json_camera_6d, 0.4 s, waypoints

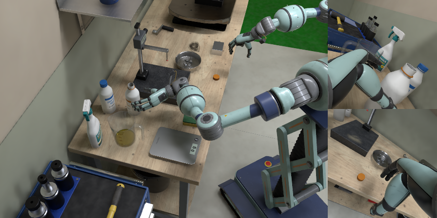R 400 -293 1798, 2 65 76, -92 -28 26, 74, tips 15 2 125, 24 91 125, 7 91 125, -10 40 66. L -116 -58 1657, -83 -2 56, 43 -65 62, 96, tips 15 13 123, 21 -106 124, 4 -106 125, -13 -107 122. Camera 1362, -2 -64 -76
{"right": {"position": [0.400, -0.293, 1.798], "rotation": [-0.383, 0.710, -0.592, -0.924, -0.279, 0.262], "gripper": 0.074, "thumb": [0.015, 0.002, 0.125], "index": [0.024, 0.091, 0.125], "middle": [0.007, 0.091, 0.125], "ring": [-0.010, 0.040, 0.066]}, "left": {"position": [-0.116, -0.058, 1.657], "rotation": [-0.352, -0.759, -0.548, 0.433, -0.651, 0.623], "gripper": 0.096, "thumb": [0.015, 0.013, 0.123], "index": [0.021, -0.106, 0.124], "middle": [0.004, -0.106, 0.125], "ring": [-0.013, -0.107, 0.122]}}

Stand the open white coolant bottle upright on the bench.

{"right": {"position": [0.400, -0.294, 1.798], "rotation": [-0.383, 0.710, -0.592, -0.924, -0.279, 0.262], "gripper": 0.075, "thumb": [0.015, 0.002, 0.125], "index": [0.024, 0.091, 0.125], "middle": [0.006, 0.091, 0.125], "ring": [-0.010, 0.040, 0.066]}, "left": {"position": [-0.103, -0.076, 1.608], "rotation": [-0.353, -0.758, -0.549, 0.430, -0.652, 0.624], "gripper": 0.096, "thumb": [0.015, 0.012, 0.123], "index": [0.021, -0.105, 0.124], "middle": [0.004, -0.106, 0.125], "ring": [-0.012, -0.106, 0.122]}}
